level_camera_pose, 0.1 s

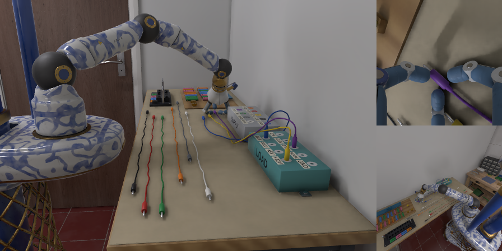R 120 359 1294, -4 84 54, 7 54 -84, 27, tips 0 -22 133, 19 9 132, -19 9 131. Base. Camera 1215, 0 31 95, 100 0 0
R530590574496584554507554416027t500500500i500500500m500500500 B500500500

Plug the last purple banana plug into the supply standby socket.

R530591574496584554507554416019t500505500i496500501m504500501
